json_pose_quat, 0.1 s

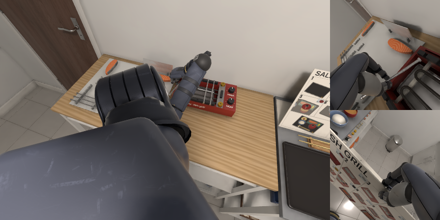R 417 -375 384, -16 14 -98, 73 -65 -21, 0, tips 15 39 124, 21 54 125, 4 50 126, -13 46 121, -27 50 109. L 310 582 114, 0 0 -100, 60 -80 0, 0, tips 16 -38 125, 16 -55 126, 6 -45 64, -10 -42 57, -22 -41 52. Base. Head 73 56. Camera 72 67 696, 17 53 -83, 95 -30 0
{"right": {"position": [0.417, -0.375, 0.384], "rotation": [0.094, -0.908, -0.406, 0.044], "gripper": 0.000, "thumb": [0.015, 0.039, 0.124], "index": [0.021, 0.054, 0.125], "middle": [0.004, 0.050, 0.126], "ring": [-0.013, 0.046, 0.121], "little": [-0.027, 0.050, 0.109]}, "left": {"position": [0.310, 0.582, 0.114], "rotation": [0.001, -0.949, -0.314, -0.001], "gripper": 0.000, "thumb": [0.016, -0.038, 0.125], "index": [0.016, -0.055, 0.126], "middle": [0.006, -0.045, 0.064], "ring": [-0.010, -0.042, 0.057], "little": [-0.022, -0.041, 0.052]}, "base": [0.000, 0.000, 0.000], "head": [1.266, 0.978]}

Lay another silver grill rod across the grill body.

{"right": {"position": [0.416, -0.375, 0.385], "thumb": [0.015, 0.054, 0.118], "index": [0.020, 0.045, 0.121], "middle": [0.004, 0.045, 0.124], "ring": [-0.012, 0.045, 0.121], "little": [-0.027, 0.049, 0.109]}, "left": {"position": [0.361, 0.565, 0.117], "rotation": [-0.003, -0.925, -0.380, 0.002], "thumb": [0.017, -0.046, 0.122], "index": [0.018, -0.046, 0.124], "little": [-0.021, -0.040, 0.052]}, "head": [1.265, 0.978]}
